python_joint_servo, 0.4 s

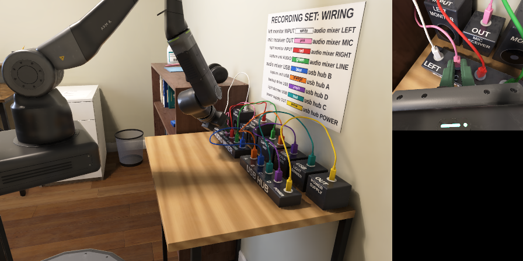R joints 20 60 92 126 31 -151, 650 -76 813, 78 16 -61, 20 -98 0, 11. Torso joints 478. Base. Camera 19 -835 1153, 52 79 -34, 84 -55 0
arm.servo_j([0.351, 1.050, 1.598, 2.205, 0.543, -2.640])
arm.gripper.move(0.011)
torso.move(0.478)
base.move(0.000, 0.000, 0.000)

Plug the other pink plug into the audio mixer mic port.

arm.servo_j([0.350, 1.051, 1.598, 2.204, 0.538, -2.638])
arm.gripper.move(0.021)
